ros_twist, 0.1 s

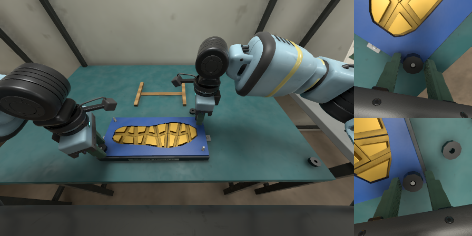R 479 -81 56, -1 -1 -100, 99 -11 -1, 36. L 360 229 56, -1 1 -100, -91 -42 1, 36. Base. Head 0 52. Camera 210 0 389, 62 0 -78, 0 -100 0

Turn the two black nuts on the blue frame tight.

right_twist: {linear: {x: -0.007, y: -0.005, z: 0.001}, angular: {x: 0.00, y: 0.05, z: 2.10}}
right_gripper: {position: 0.036}
left_twist: {linear: {x: 0.000, y: 0.001, z: 0.000}, angular: {x: -0.05, y: -0.02, z: 2.10}}
left_gripper: {position: 0.036}
cmd_vel: {linear: {x: 0.000, y: 0.000}, angular: {z: 0.00}}
head: {pan: 0.00, tilt: 0.00}
